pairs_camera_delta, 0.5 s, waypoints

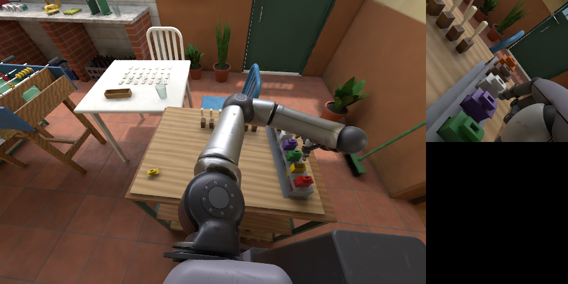R 334 19 604, -1 58 81, 3 -81 58, 60, tips 13 -10 103, 13 89 104, 5 37 64, -8 34 55. Base. Head -85 52. Camera 1419, 0 -61 -79

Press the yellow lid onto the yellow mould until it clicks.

position x=-33 y=-33 z=+6 rotation rx=-0.1 ry=-3.0 rz=-3.6 grip=-29 thumb thumb_x=+0 thumb_y=+20 thumb_z=+1 index index_x=-1 index_y=-22 index_z=+1 middle middle_x=+0 middle_y=+0 middle_z=-1 ring ring_x=+0 ring_y=+0 ring_z=+0
